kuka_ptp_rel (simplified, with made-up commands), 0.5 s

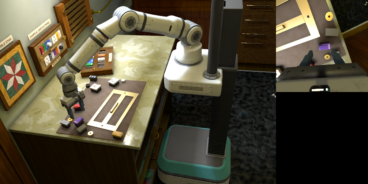R joints -44 58 66 0 56 66, 553 480 78, 0 -1 -100, 36 93 -1, 62. Torso joints 580. Base. Camera -88 1347 940, 27 -75 -60, -96 -26 -9

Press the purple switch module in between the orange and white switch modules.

PTP_REL {A1 -0.66, A2 1.10, A3 -1.29, A4 0.06, A5 0.00, A6 -0.54}
